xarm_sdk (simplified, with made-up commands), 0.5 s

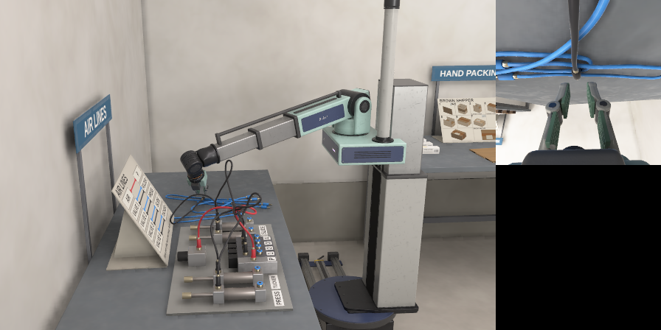R 715 149 869, -13 -64 -75, 98 -20 0, 25. Base. Camera 632 2211 1591, -5 -96 -28, -100 6 -1
arm.set_servo_cartesian([715.3, 148.7, 868.7, 180.0, 41.0, 78.3])
arm.set_gripper_position(219)
base.move(0.0, 0.0, 0.0)

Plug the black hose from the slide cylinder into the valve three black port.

arm.set_servo_cartesian([713.5, 144.9, 865.8, 180.0, 41.2, 79.3])
arm.set_gripper_position(158)
